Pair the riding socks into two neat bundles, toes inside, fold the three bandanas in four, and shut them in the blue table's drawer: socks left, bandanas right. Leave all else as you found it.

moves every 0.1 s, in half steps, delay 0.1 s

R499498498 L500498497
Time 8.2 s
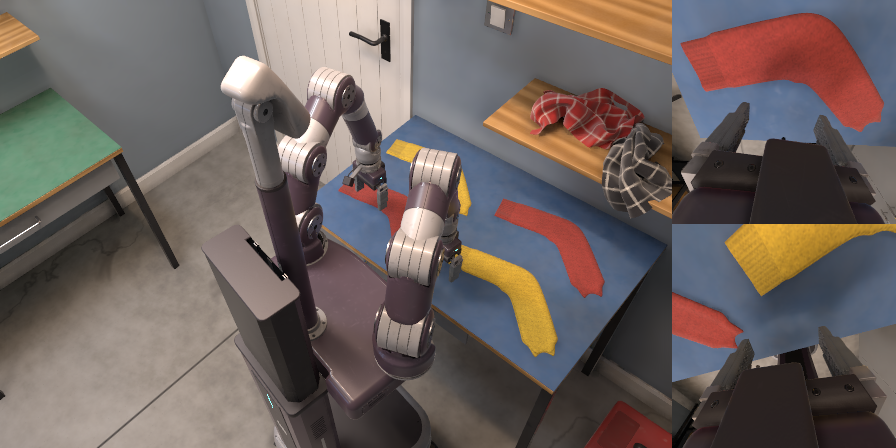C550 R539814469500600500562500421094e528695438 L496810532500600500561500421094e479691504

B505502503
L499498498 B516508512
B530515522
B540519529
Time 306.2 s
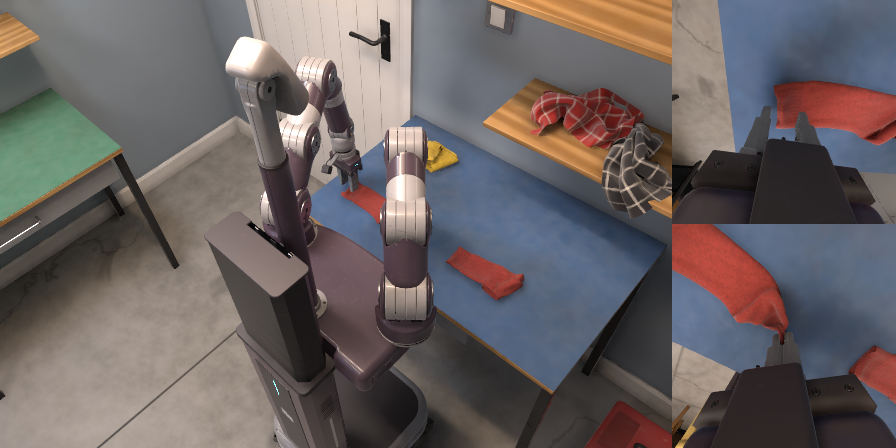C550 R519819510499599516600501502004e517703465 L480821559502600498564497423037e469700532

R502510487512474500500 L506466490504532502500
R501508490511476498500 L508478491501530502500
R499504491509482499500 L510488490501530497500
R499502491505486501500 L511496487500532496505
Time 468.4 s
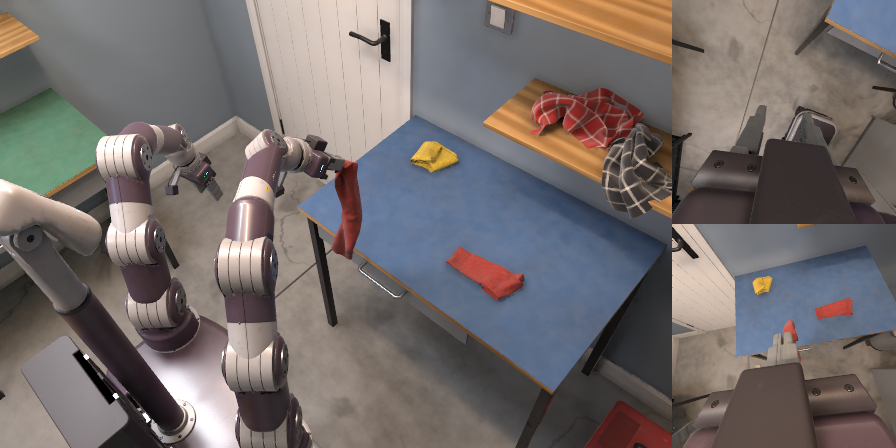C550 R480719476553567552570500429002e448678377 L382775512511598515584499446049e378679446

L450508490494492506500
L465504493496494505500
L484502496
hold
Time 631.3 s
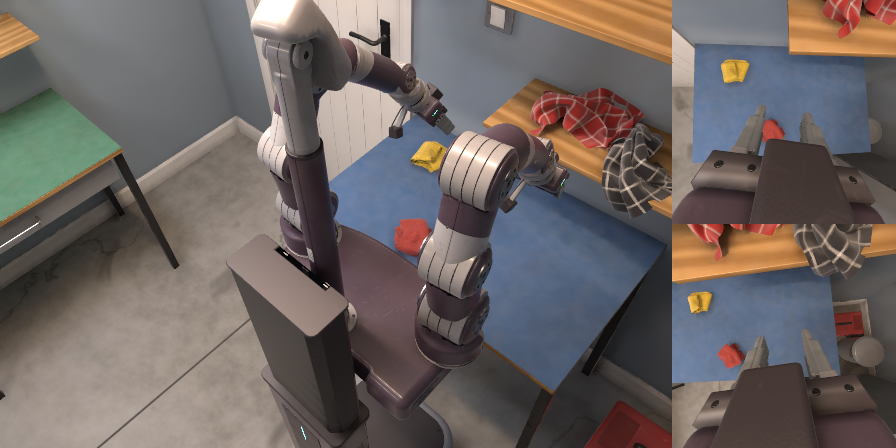C550 R594726452537582544577500436050e539640379 L545725508547582533557501418050e477641448

B502478500
B501491500
hold
hold
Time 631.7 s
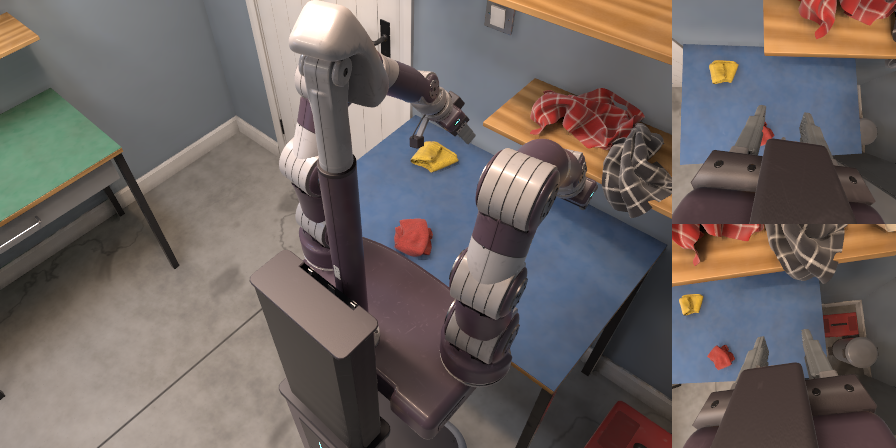C550 R600726447537582544577500436050e544640375 L552725503547582533557501418050e481641445

hold
hold
hold
hold
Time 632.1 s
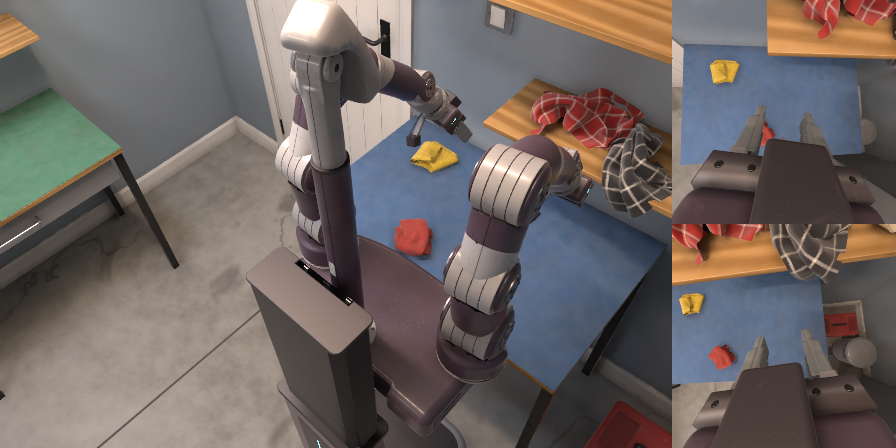C550 R599726447537582544577500436050e544640375 L551725503547582533557500418050e481641445

hold
hold
E492496
E472485
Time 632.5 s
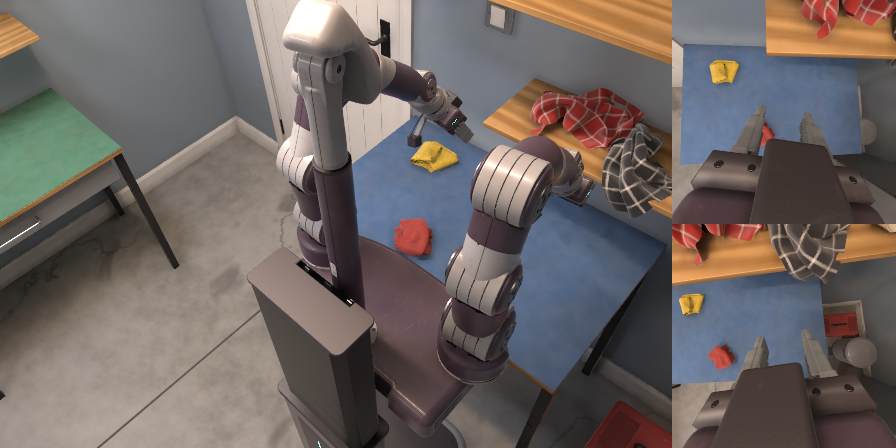C550 R599726447537582544577500436050e544640375 L551725504547582533557500418050e481641445

E450473
E440468
E451474
hold
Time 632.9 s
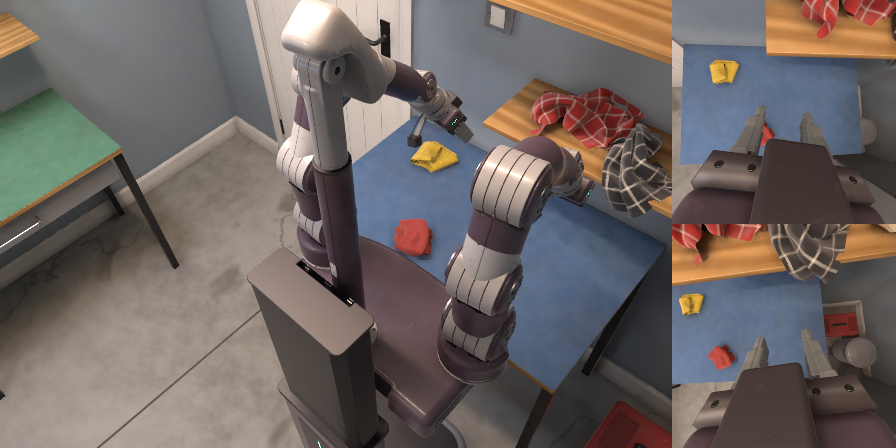C550 R599726447537582544577500436050e544640375 L551725503547582533557500418050e481641445

hold
hold
hold
hold
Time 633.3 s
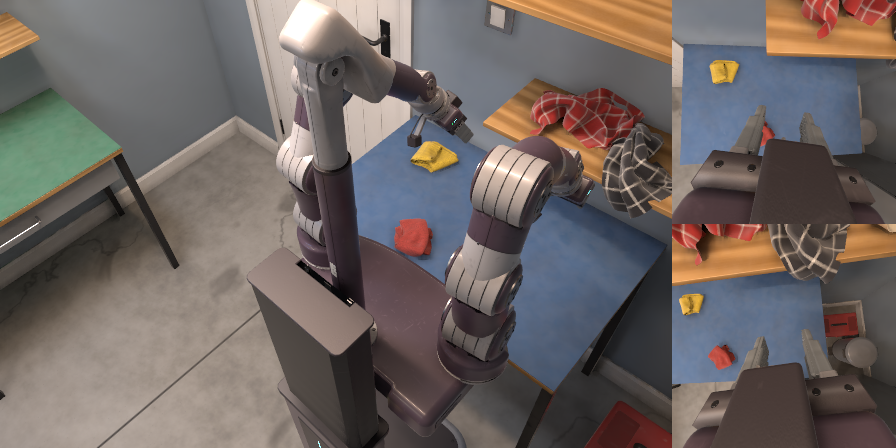C550 R599726447537582544577500436050e544640375 L551725503547582533557500418050e481641445

hold
R509490511500496500500 L517498506500506500503
R520480523500490500503 L537496511500512500496
R531476534500484500500 L555496518499518501500
R537474542500480500494 L568496522499522501496
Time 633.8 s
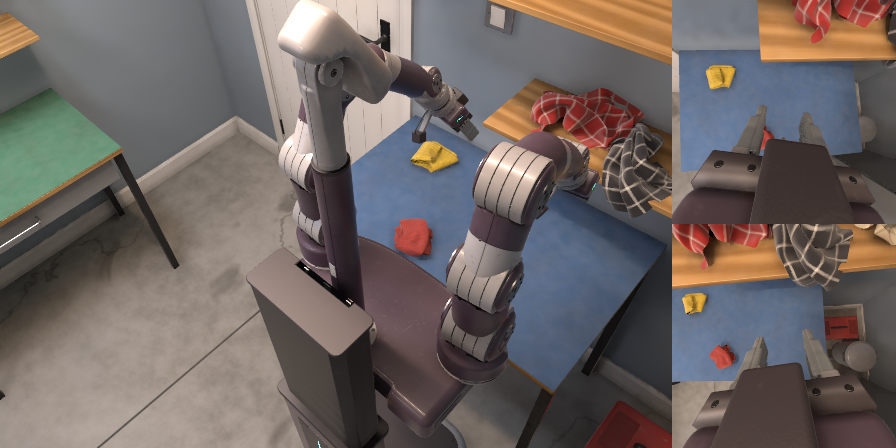C550 R603722452534582546581500441053e546640378 L558725506549583528550500413046e486642449

R541472547500480500500 L574496522499524501500
R541476547500480500500 L574496520500524500500
R540484545503480500500 L571496517500524500500
R537488545503480500500 L568498517500522500500
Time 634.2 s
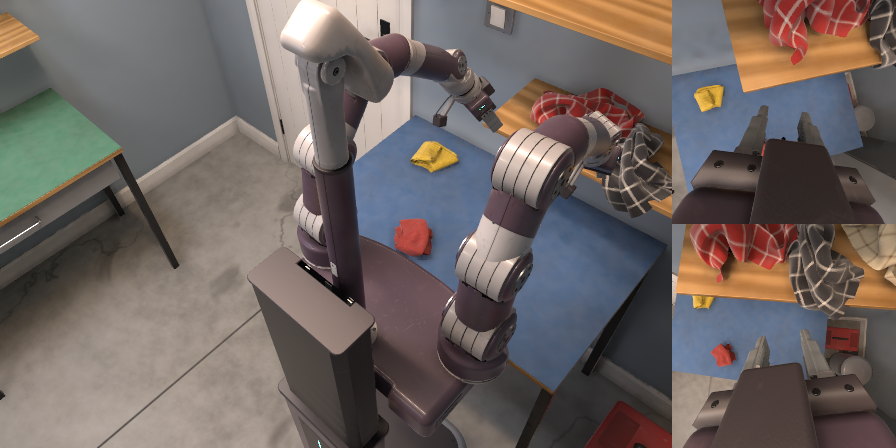C550 R612718462526582551589500454047e554642386 L574725511551584519534500406044e497647458

R537492545501486499500 L567502515500516500500
R537498548501494499500 L567508515500510500503
R535504549501498499503 L564518515
R533506552 L562530514
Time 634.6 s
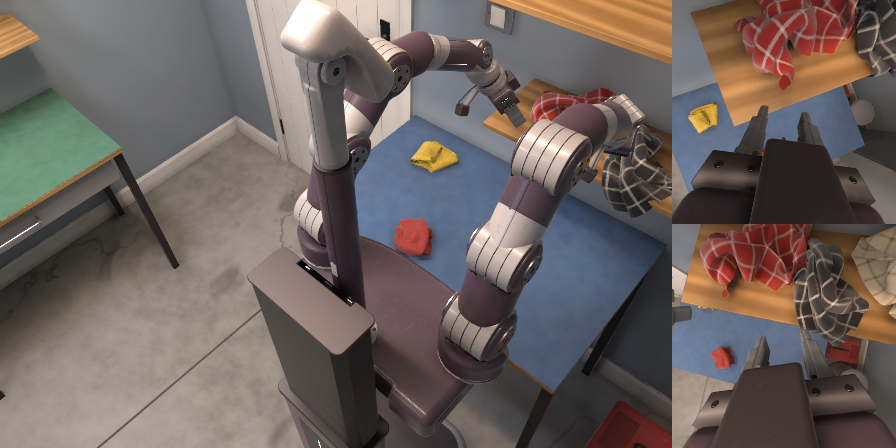C550 R621718473522582552592500461049e563646395 L588727515552585514526500403047e509654466

R527508549501500499496 L557536511500500497495
R521510544 L548536508
R514510534 L535528507
R509506523 L523520503
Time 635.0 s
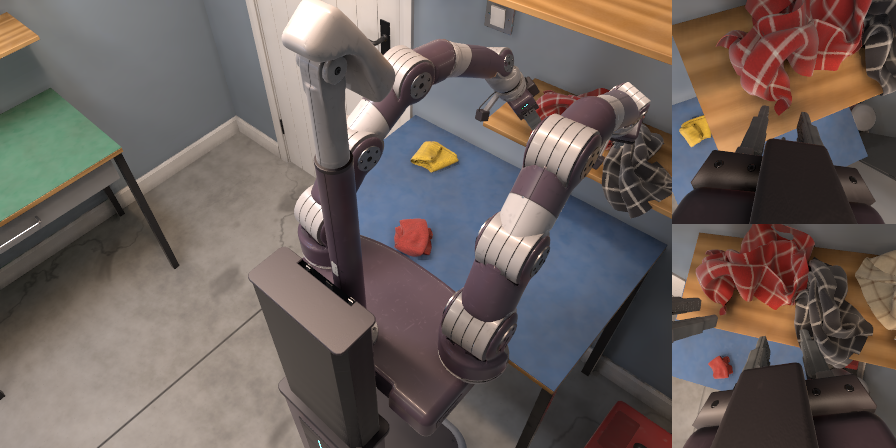C550 R626720483522582552592500461045e569651403 L599735518552584513526500403042e517662470

R503502511 L510508499
R499500501
L499496499
hold
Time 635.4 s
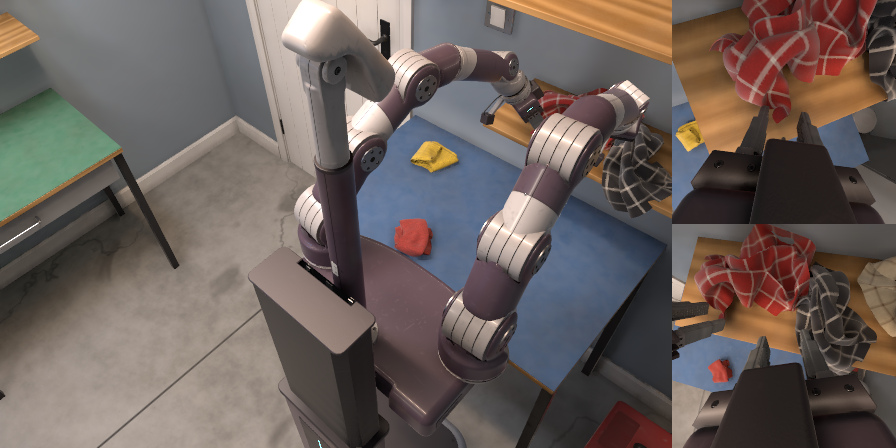C550 R627721485522582553592500461045e570652404 L601736518552584514526500403042e519663471

hold
R493498484504500499505 L500500500501500499500
R486498466506500497500 L501502499501500496503
R480500449510500496500 L503504497501500496500
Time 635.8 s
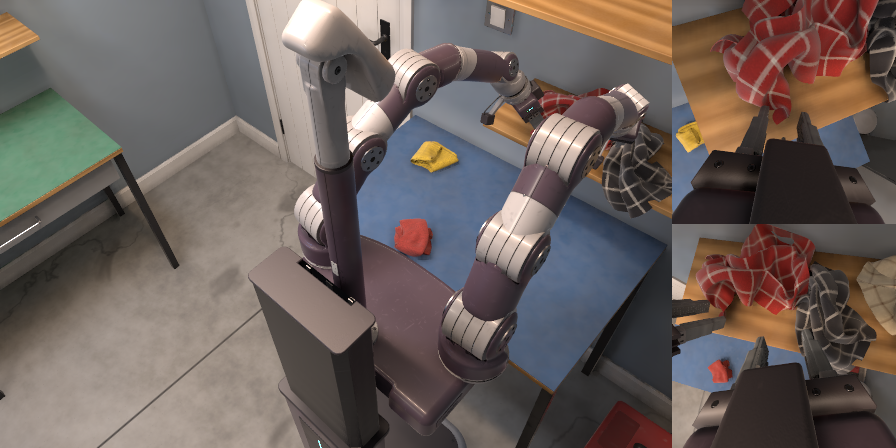C550 R625721481523580555592500461050e568650401 L602737518554583514526500403044e519663471

R476502439514500494504 L503504497503500494497
R476506434514500494500 L504506499503500494500
R477508432511500494500 L503508500501498493500
R479510434510500496500 L501510501
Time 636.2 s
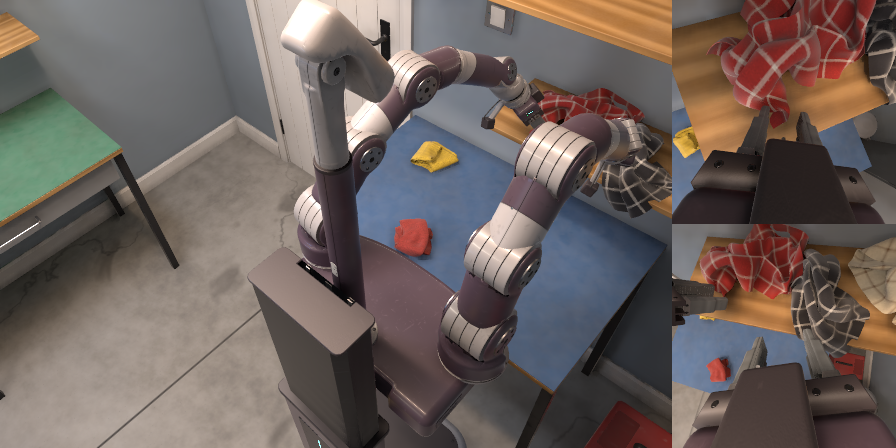C550 R621722468527573563592500461054e561646390 L603738518557581515526500403041e519664471

R479512436508500497504 L500508500501500496500
R477516435 L500506500
R477518435 L499506499
R480518441e482496476 L499508499
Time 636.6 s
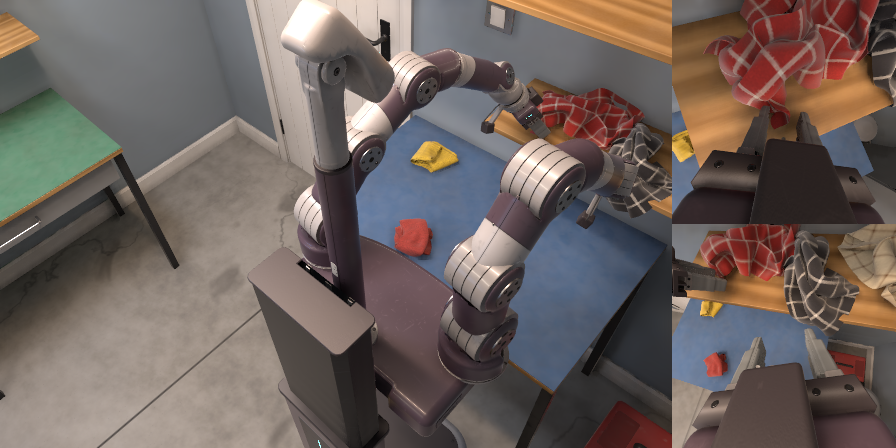C550 R616726453528570566592500460058e554645381 L603740518558580516526500403041e519665471

R484518448e490492484 L499508499
R489516460e497490492 L500504500e503502503
R490510473497500500505e497496494 L500502500
R493504487e499500496
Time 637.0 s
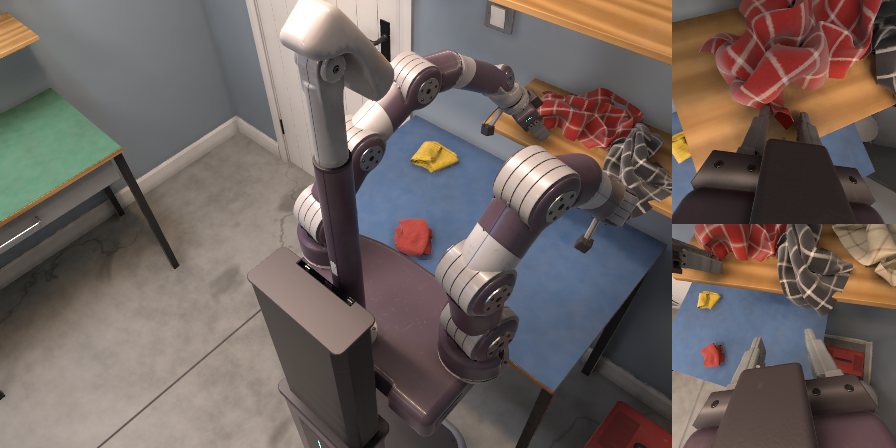C550 R614729444528571565592500460063e552644378 L604742518558580516526500403041e520665472

R496500496500500500497e501500499 L496500499
R499500499e504500501
Re503500500
hold
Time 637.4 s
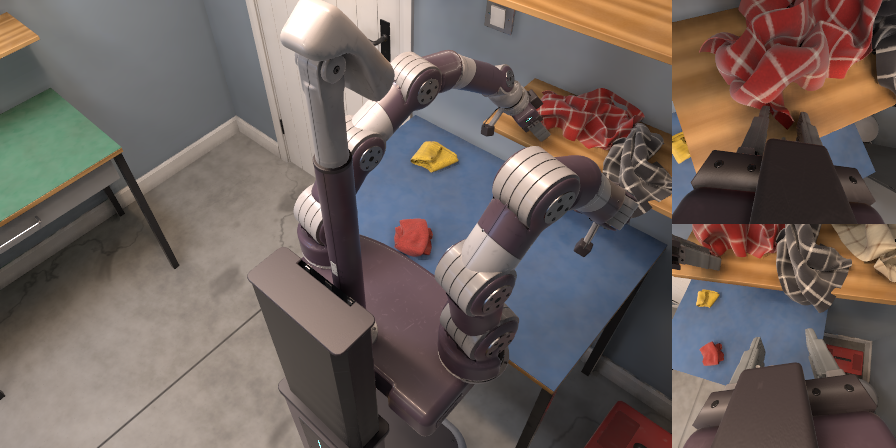C550 R614730444528571565592500460060e552644378 L603742518559579516526500403041e520665472

hold
hold
hold
L499500499
hold
L499502499
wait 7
L499502499500500500491
hold
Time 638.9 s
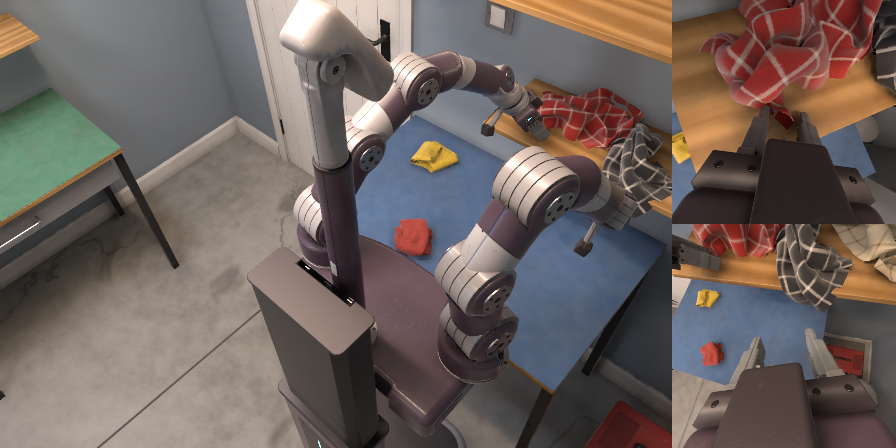C550 R614729444528571565592500460060e552644378 L603742518559579516526500403041e520665472

hold
L499500501
L499500501499500501490
L499502501500500500490
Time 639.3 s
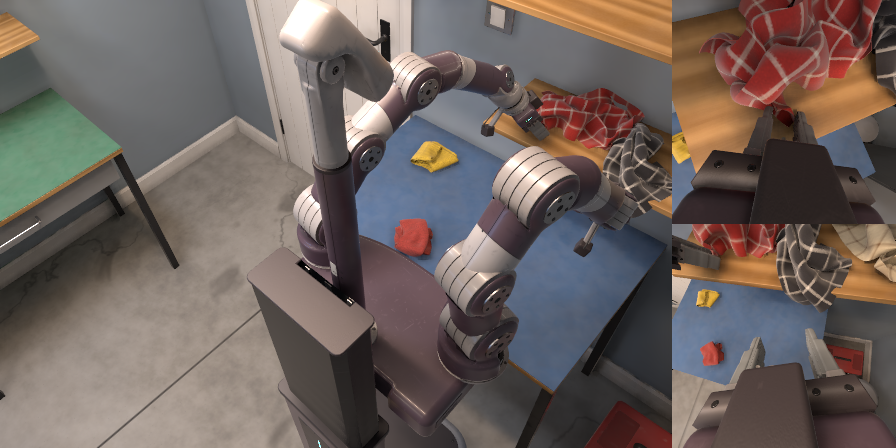C550 R614729444528571565592500460060e552644378 L603742518558580516526500403022e520666472

L499502499
L499500499500500500503
L499500499499500501492
L500502500500500500490
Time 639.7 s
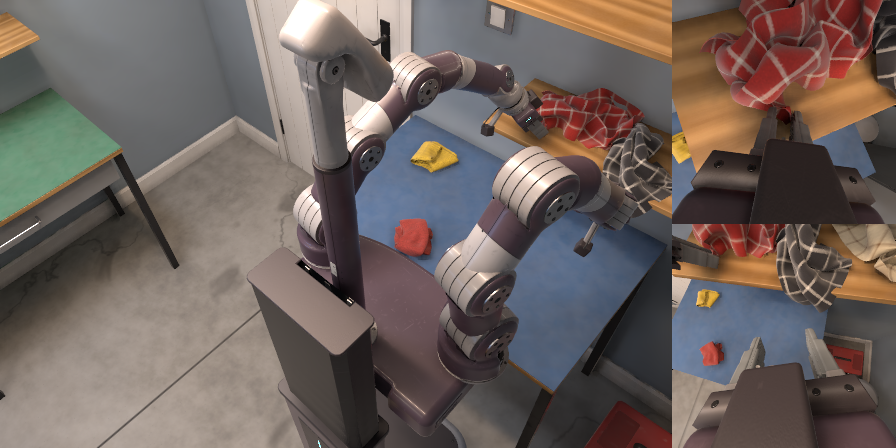C550 R614729444528571565592500460060e552644378 L603742518558580516526500403021e520666472

hold
L499500499
L499500499500500500493
L499502499500500500493
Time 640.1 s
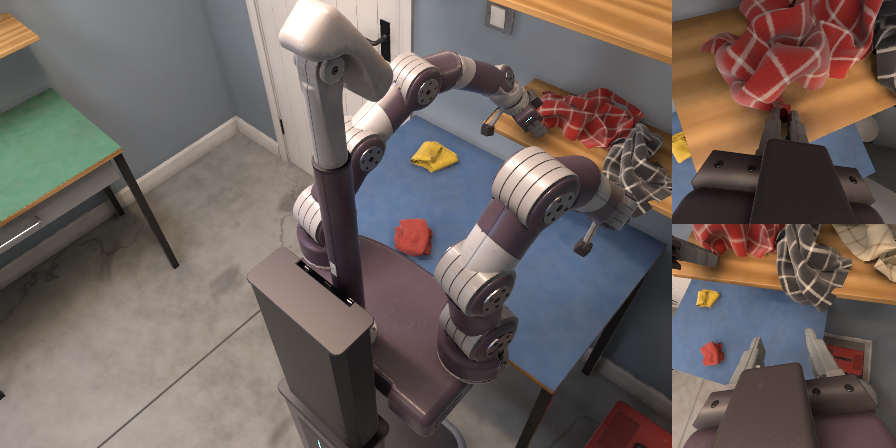C550 R614729444528571565592500460060e552644378 L603742518558580516526500403014e520665472

hold
L500500497500502500505
L500500497500500500495
hold
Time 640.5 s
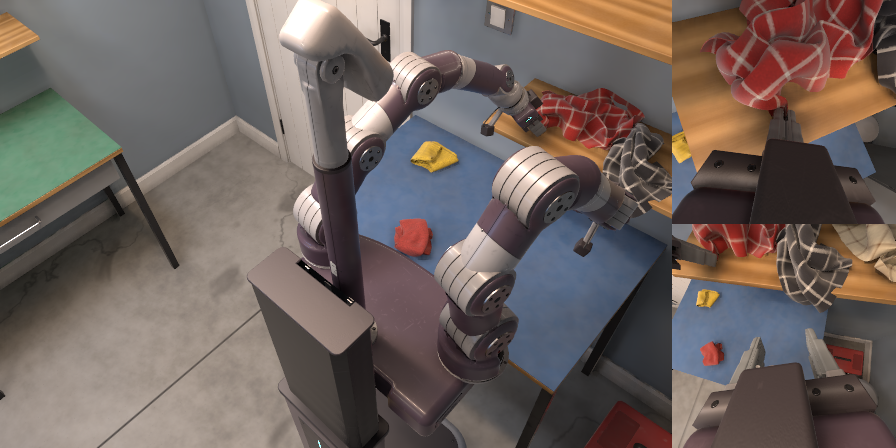C550 R614729444528571565592500460060e552644378 L603742518558580516526501403009e520665472

hold
hold
hold
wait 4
R504506487496498501500 L492488497500502497500
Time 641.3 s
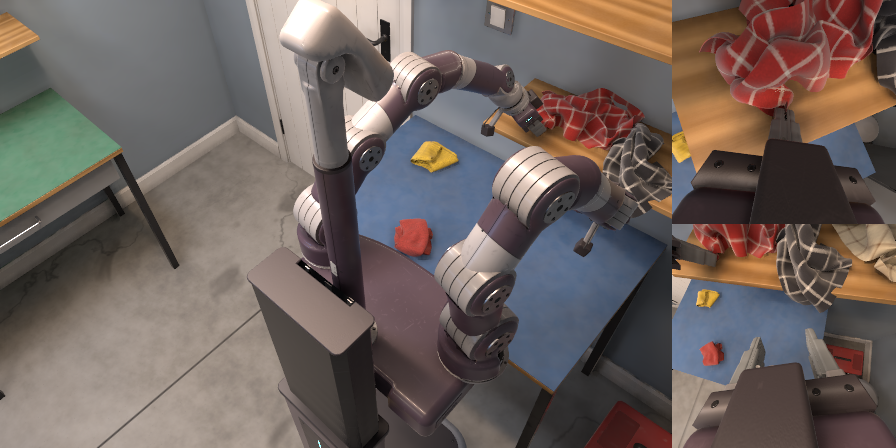C550 R614729444528571565592500460060e552644378 L603742518558580516526501404002e520665471

R511514475492494503500 L483474494501502493500
R515522467490492504500 L475456492501500487500
R515526462490492504500 L467448487501500487500
R513522465493496501500 L463446483501500487500
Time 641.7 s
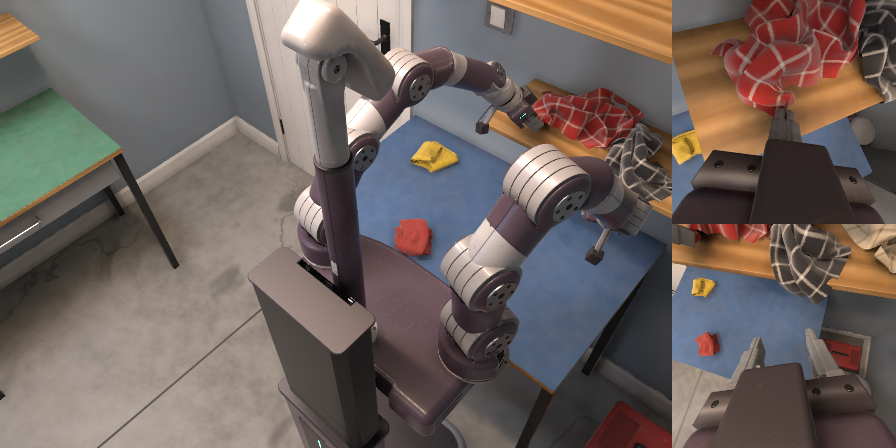C550 R617734437522576561594500466060e557644379 L599734517564575517526500403002e513660468

R507520470 L463448480503500489500
R503518475 L462452479503500489500
R501516479 L462452476503502489500
R501516479 L462452473503502489500
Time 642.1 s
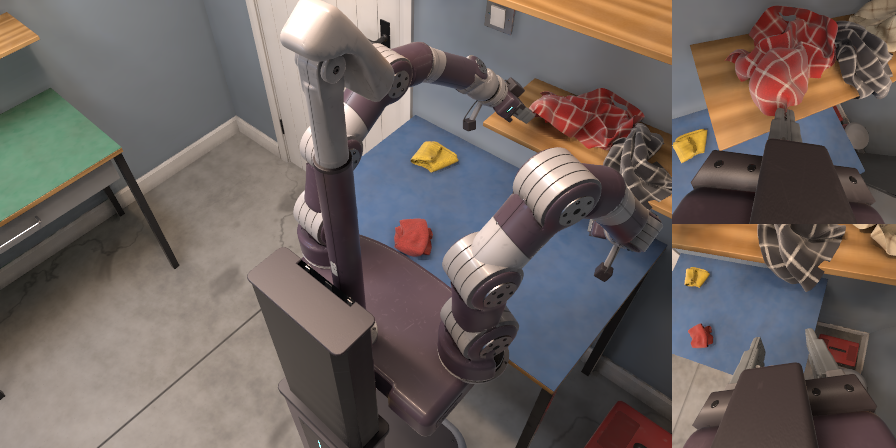C550 R619738432522576561594500466060e560646378 L591724512571568518525500403002e503653461

R501516479 L462454470503500489500
R500516480 L463454469503500489500
R500516480 L465454468501500490500
R499516482 L466454466501500493500
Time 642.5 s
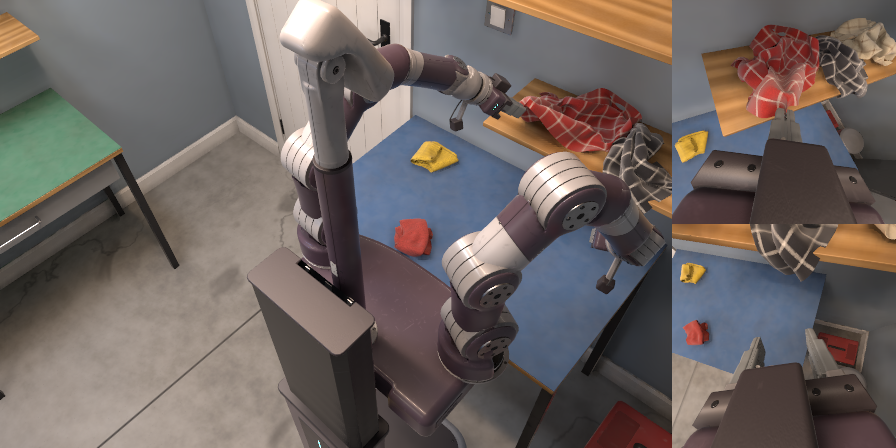C550 R620742428522576561594500466060e562647378 L583714505577561520526500403002e492649453

R497516480 L466454463501502496500
R497516480 L467454462500502497500
R499516482 L469454460499500496500
R497516483 L469456460501500496500
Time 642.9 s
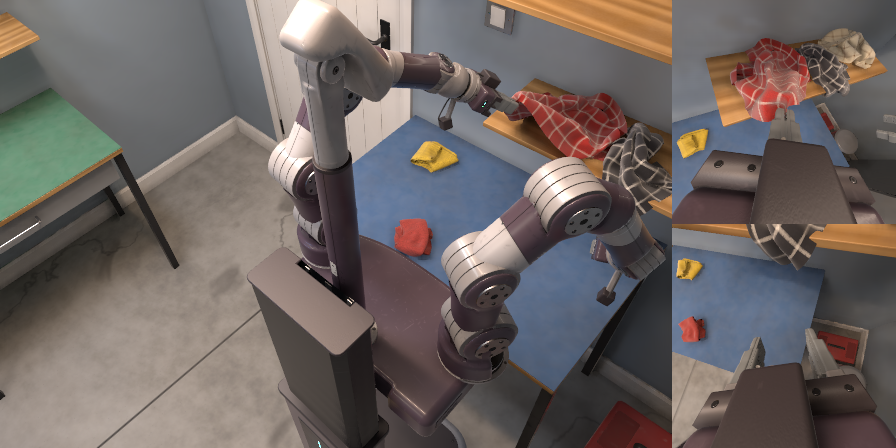C550 R620746424522576561594500466060e564649377 L577704497579558521526499403002e482645444

R497516483 L470458459501500496500
R499516484 L470460459
R499516487 L472460458499500499500
R499516487 L473462456
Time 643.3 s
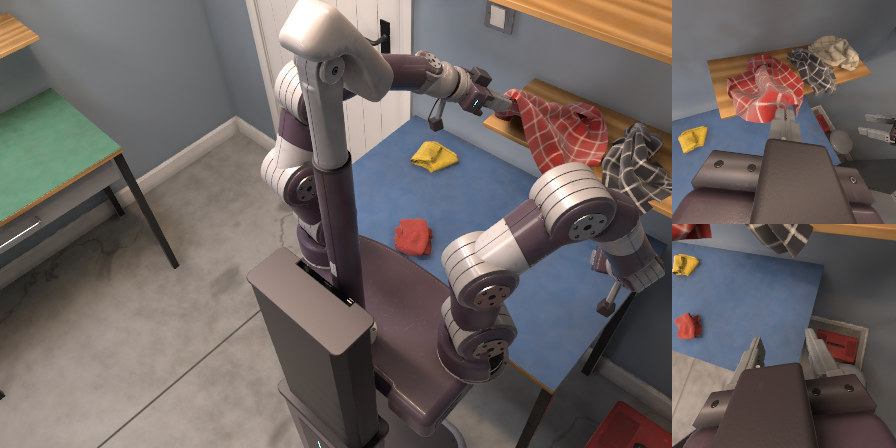C550 R619750420522576561594500466060e566651376 L570696489580556522526500404002e472641437

R499514487 L473464453499498501500
R497512489e516502499 L477466455e473496485
R499512490 L482470459500498503500e460496483
R499510493 L486478469e469498489
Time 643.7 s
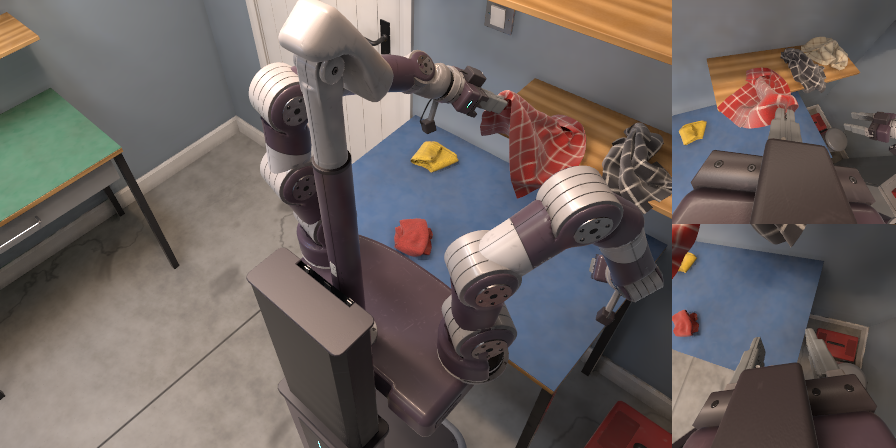C550 R619753418522576561594500466060e569652375 L565689479579557523528500404002e463640431

R499506496 L490484479
L494490489
hold
hold
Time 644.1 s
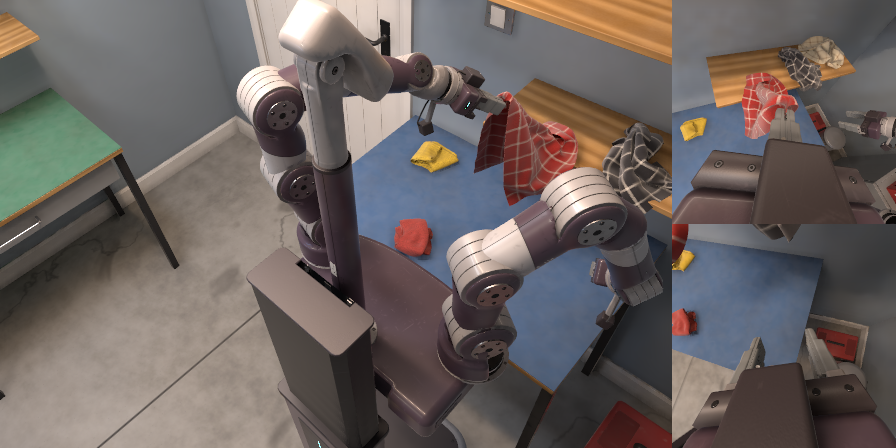C550 R619754417522576561594500466060e569652375 L564687476579557523528500404002e460640430

hold
hold
hold
hold
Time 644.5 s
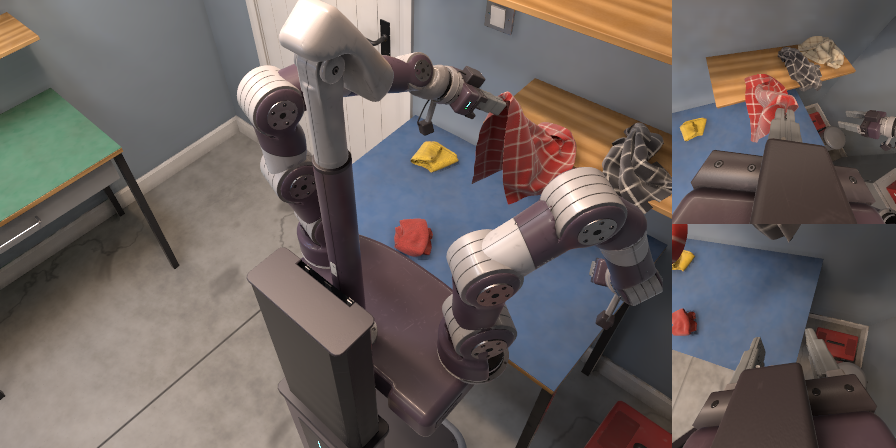C550 R619754417522577560594500466060e569652375 L564687476579557523528500404002e460640430

hold
hold
hold
hold
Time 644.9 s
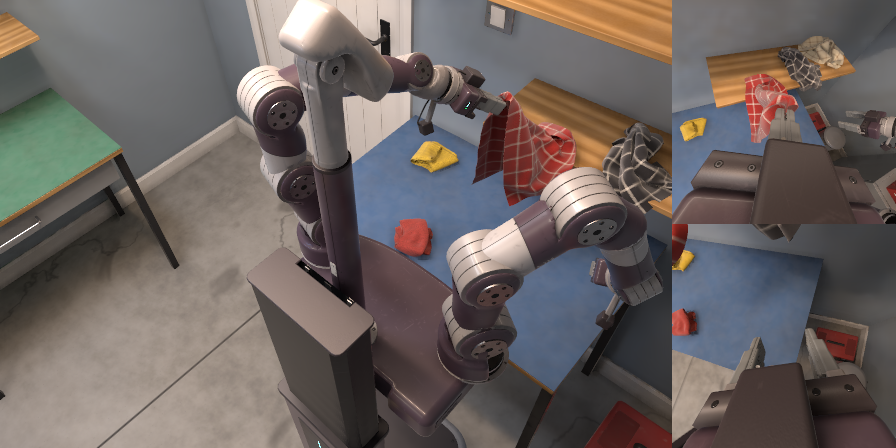C550 R619754417522577560594500466060e569652375 L564687476579557523528500404002e460640430

hold
hold
hold
hold
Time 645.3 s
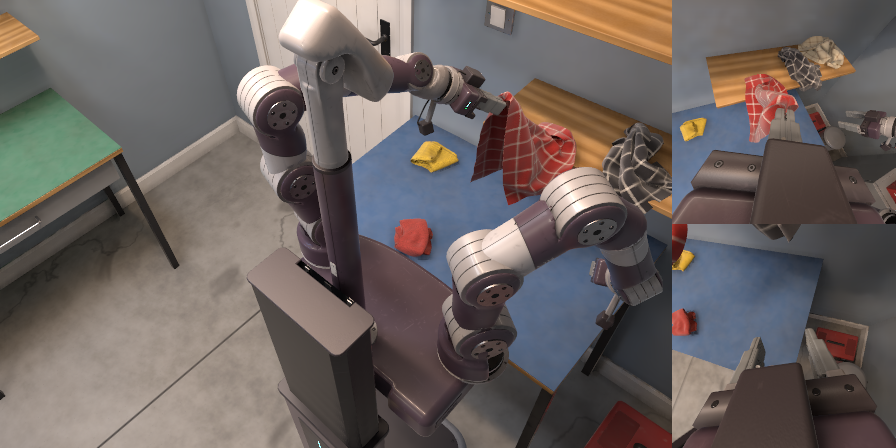C550 R619754417522577560594500466060e569652375 L564687476579557523528500404002e460640430

hold
hold
hold
hold
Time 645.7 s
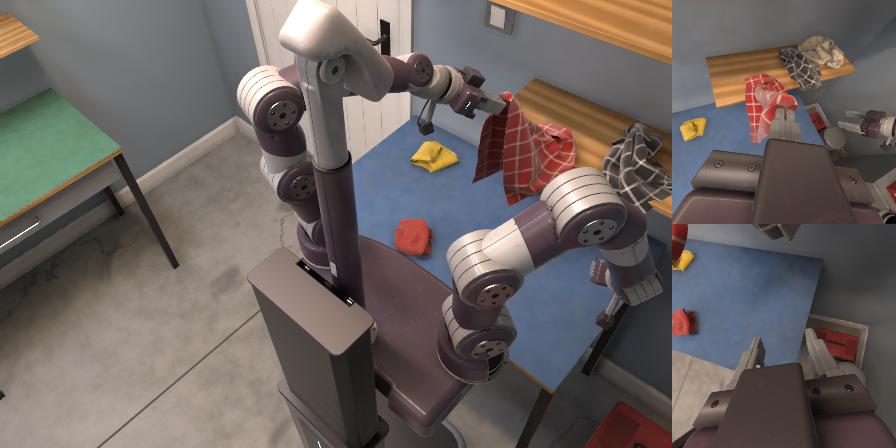C550 R619754417522577560594500466060e569652375 L564687476579557523528500404002e460640430

hold
hold
hold
hold
L500500503 B499500500
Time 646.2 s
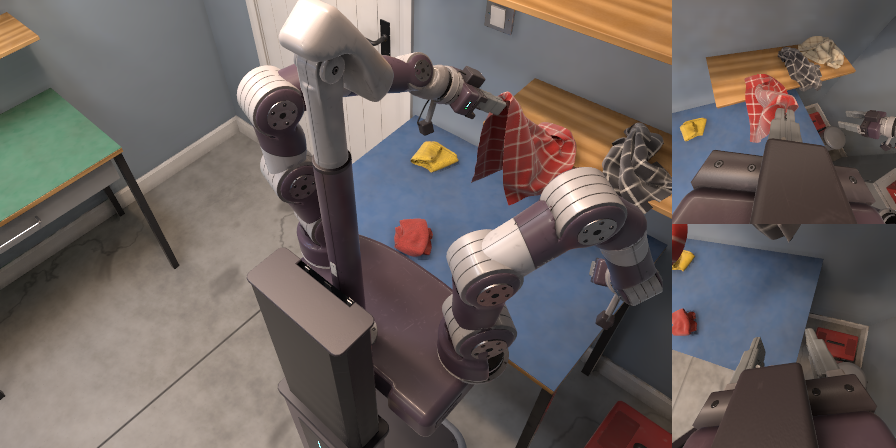C550 R619754417522577560594500466060e569652375 L564687476579557523528500404002e460640430

L503500506 B497499500
L504498507 B495499500
L506498508 B494499500
L507498513 B492499500
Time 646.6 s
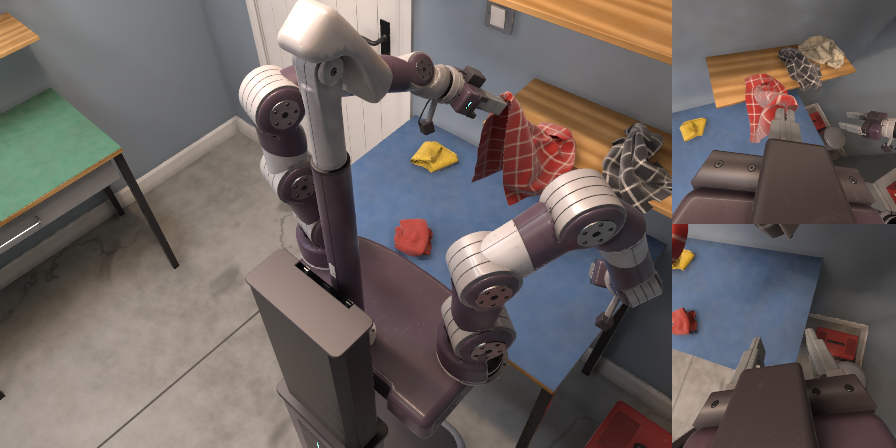C550 R618754416522577560594500466060e568652374 L565687476578558523528500404002e461639430

L509498517 B490498499
L509498520 B488498499
L513498521 B487498500
L514498523501498499500 B486498500
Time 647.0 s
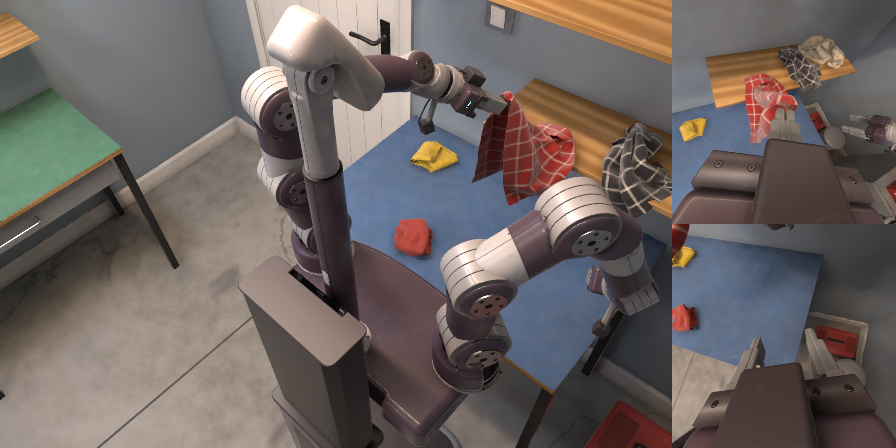C550 R615754412522577560594500466060e565652370 L565687477578558523528500404002e462639428

L514498525 B485497499
L516498527 B485497499
L517498525 B485497500
L517498525 B484498500
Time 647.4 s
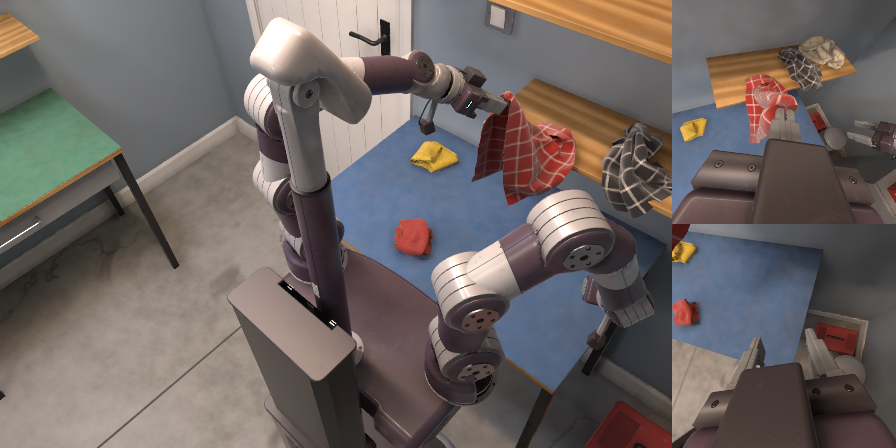C550 R612754406522577560594500465060e561652364 L565687477579557523528500404002e464638425

L517498525 B484498499
L514498525 B485497499
L513498524 B486497500
L514500523 B486498500
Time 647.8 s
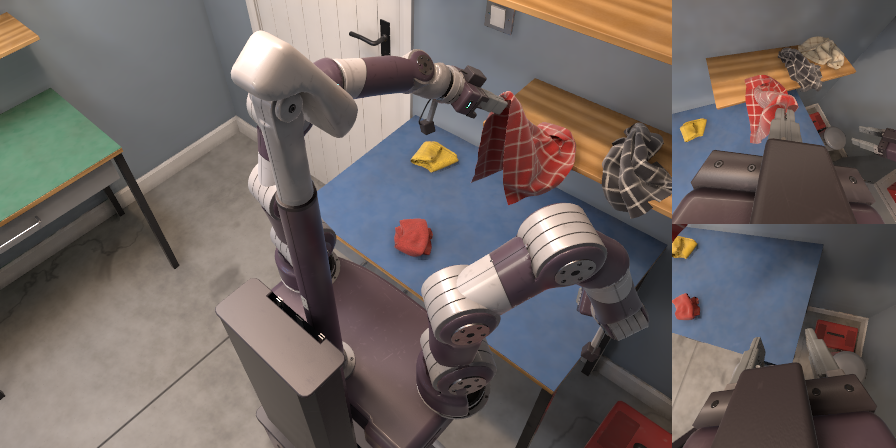C550 R608754400522577560594500465060e557652358 L565687477579557523528500404002e465639424

L513498521 B488498499
L510498518499498499500 B489498499
L510498515 B491499500
L507498513 B492499500
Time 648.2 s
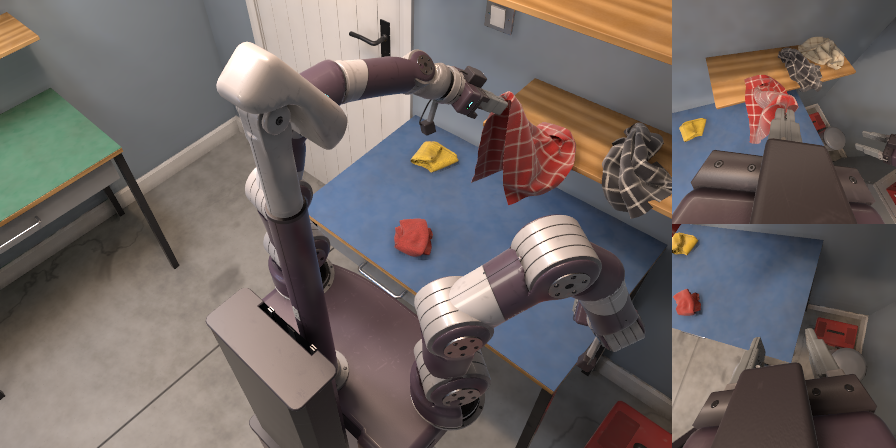C550 R605754396522577560594500465060e555652355 L565687477579557523529499404002e466639423

L504498510 B494499500
L503498506 B496499500
L500498503
hold
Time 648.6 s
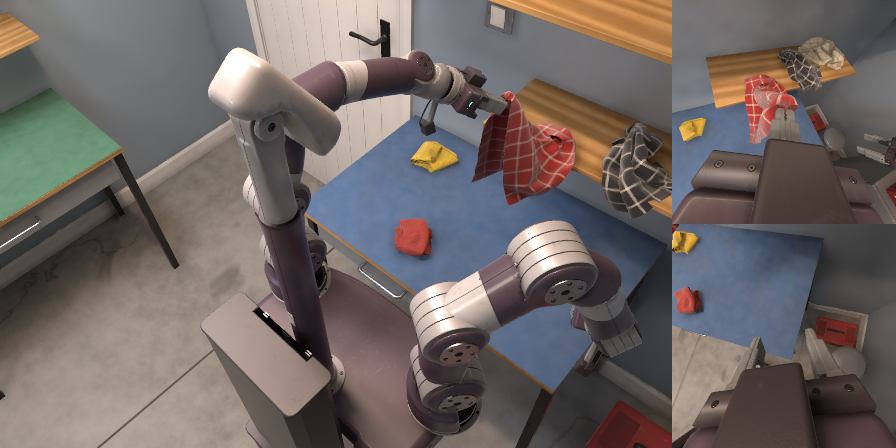C550 R604754394522576560594500465060e553652353 L565687476579557523529499404002e466639422

hold
hold
hold
hold
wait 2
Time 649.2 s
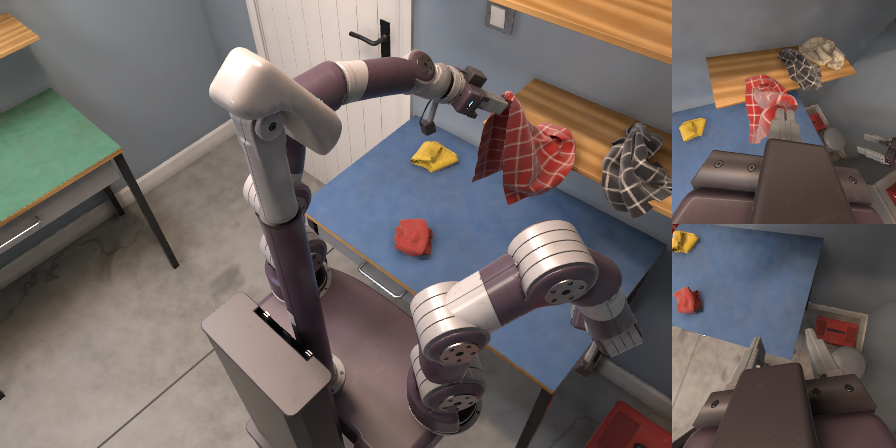C550 R604754395522577560594500465060e553652353 L565687477579557523529499404002e466639422

R497500500499500501500
R494508503496502504500
R490520507490506507500
R489530511483512511500e503504523
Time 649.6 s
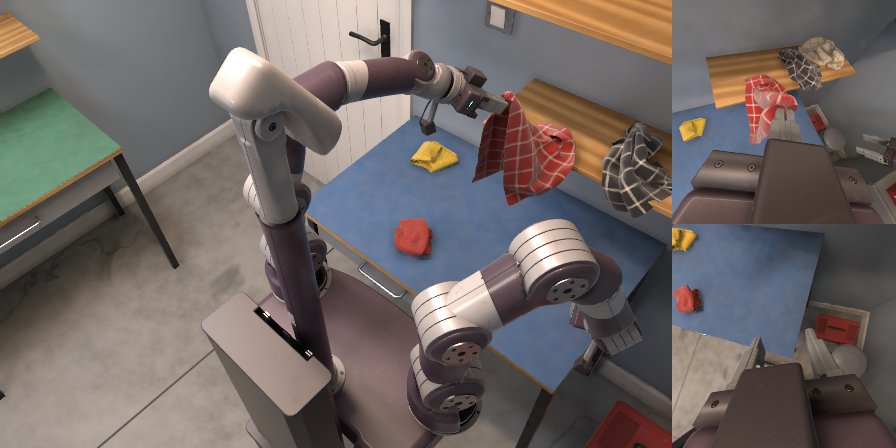C550 R603757395521579557593502463060e554652354 L565687477579557523529499404002e466639422

R489536514476516513500e502506530
R489538517473520510500e503508537
R493536524472526503500e500508545
R500530531472530495500e495510551
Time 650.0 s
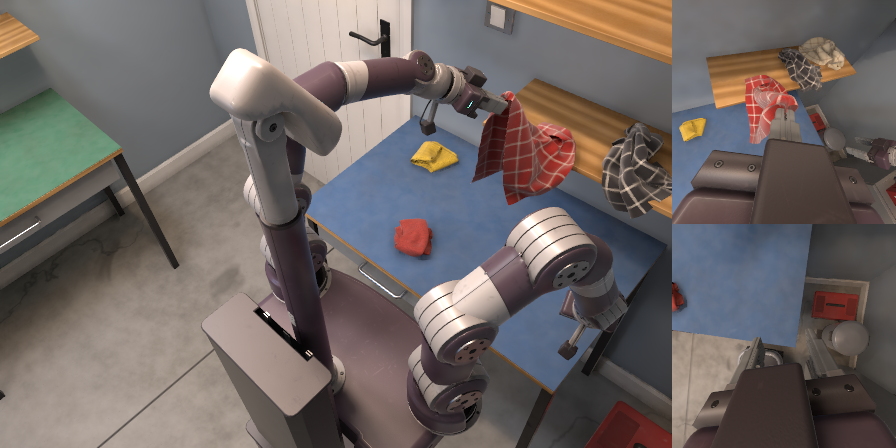C550 R602765400523590537586499449060e555654362 L565687477579557523529499404002e466639422

R506520542477532483500
R512506554487534470500e484514560
R513494561495530462500e479516561
R516478575508520449500e475522560
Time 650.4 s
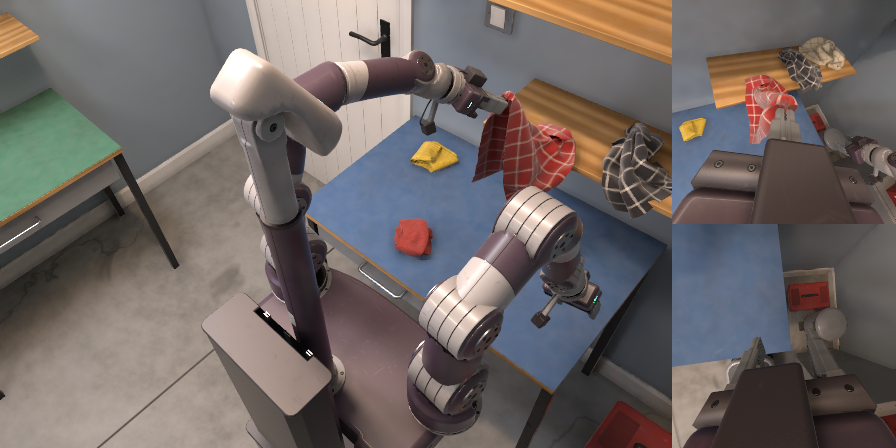C550 R604768411547586519569477431060e552658376 L565687477579557523529499404002e466639422

R508468586519508443500e472526560
R492460599533492443500e474530555
R470456608545476449500e475534548 Le500500500
R440454615553464463500e478532543
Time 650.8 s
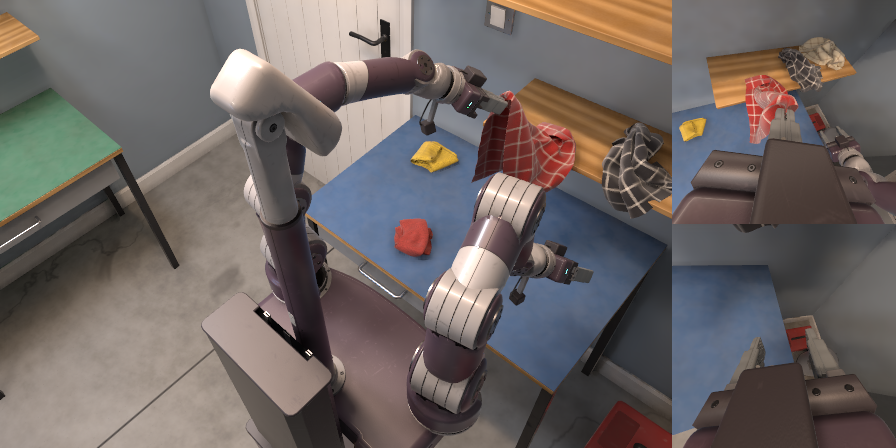C550 R603760432575555537560468427060e546664388 L565687477579557523529499404002e466640422

R415458610556458477500e479530538
R400464596555456490500e479530536
R399468577548458500500e483526528
R410476554538464507500
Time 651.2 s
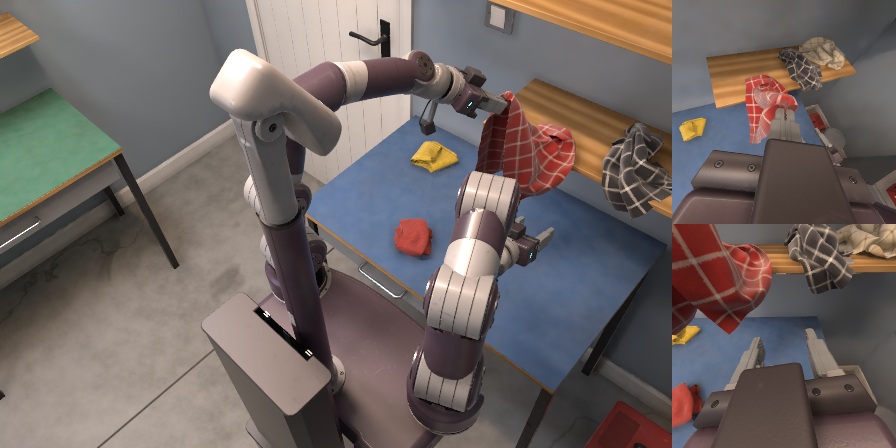C550 R582752454561526574578489439060e541670395 L565687477579557523529499404002e466640422

R432484532527472507500
R461490514516482504500
R484496502
hold
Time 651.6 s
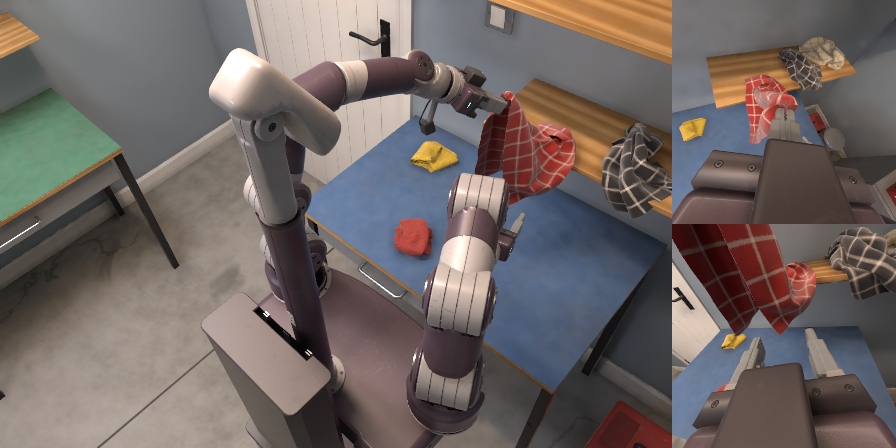C550 R572749459550518585586500450060e540672397 L565687477579557523529499404002e466639422

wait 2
R500498497
hold
R500498497
R501498496
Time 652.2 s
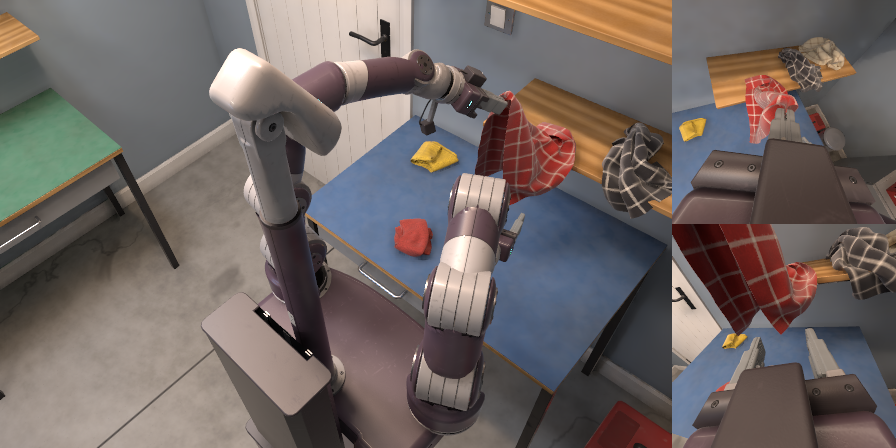C550 R572749458549518585586500450060e540672396 L565687477579557523529499404002e466639422

hold
hold
hold
R501500507500500500503
R507502518500500500494
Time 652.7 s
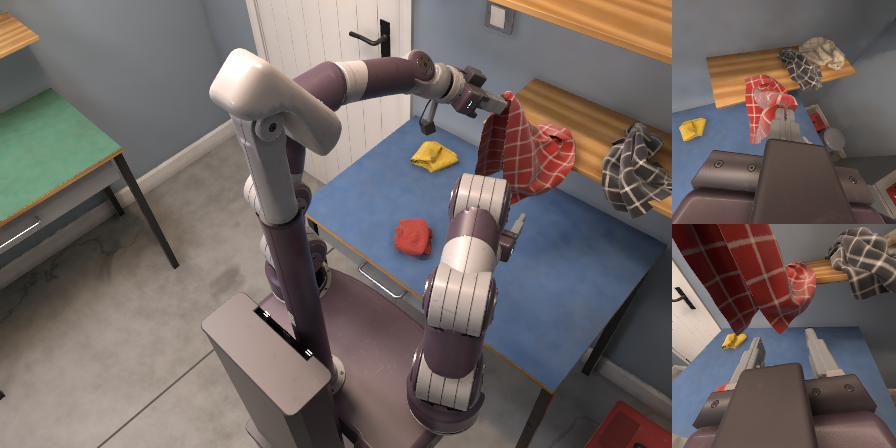C550 R573749458549518585586500450060e540672396 L565687477579557523529499404002e466639422

R514506528
R517506537503500500487
R519506538
R519506535500500500484
